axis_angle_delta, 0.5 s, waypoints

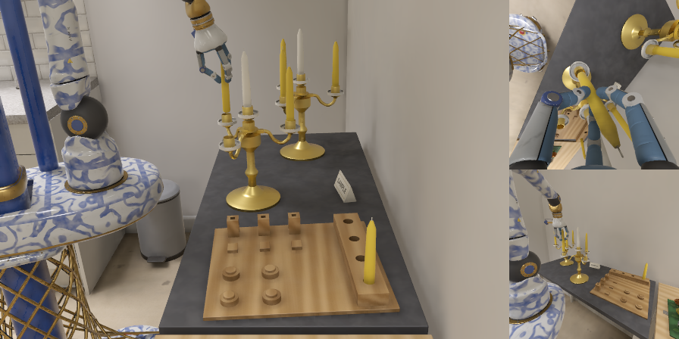R 444 67 337, 29 3 -96, 90 -36 26, 14, tips 0 -15 146, 10 6 146, -15 9 146. Base. Camera 74 -1270 653, 29 87 -40, 94 -34 -6

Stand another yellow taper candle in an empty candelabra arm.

position: 0.0 0.0 -1.2; rotation: -0.98 -0.17 0.10 0.1; gripper: 0.0; thumb: 0.0 1.0 -0.5; index: -1.0 -0.4 -0.5; middle: 1.4 -1.0 -0.8
base: 0.0 0.0 0.0
